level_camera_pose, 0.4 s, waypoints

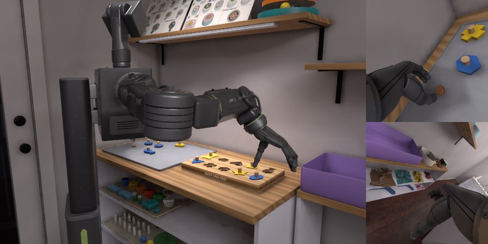R 249 262 763, 0 100 1, 98 0 -21, 81, tips 13 -10 103, 18 89 104, 3 90 105, -11 90 102, -24 88 86. L -322 422 1772, 0 100 0, 44 0 -90, 36, tips 13 -15 104, 20 -64 105, 6 -63 105, -8 -34 55, -18 -33 50. Base. Camera 480, 0 18 98, 100 1 0
R562565441500600501598500479081t500500500i500500500m500500500r500500500l500500500 L420605693500600500544500410036t500500500i500500500m500500500r500500500l500500500 B500500500

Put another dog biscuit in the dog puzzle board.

L420614693500600500543500410033t500497500i500502500m500503500
